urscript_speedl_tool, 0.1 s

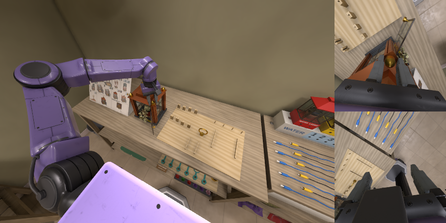R 611 293 82, 0 100 0, 32 0 -95, 94. L -86 464 466, 0 100 0, -94 0 -34, 30. Base. Head 26 50. Camera 693, 0 77 64, 100 0 0

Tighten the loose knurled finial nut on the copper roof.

speedl(in_tool([0.000, 0.000, 0.000, 0.00, 0.00, 0.00]), a=5) # right
rq_move(0) # right
speedl(in_tool([0.003, 0.003, -0.013, 0.00, 0.00, -2.19]), a=5) # left
rq_move(173) # left
set_base([0.000, 0.000, 0.00])
set_head([0.00, 0.00])
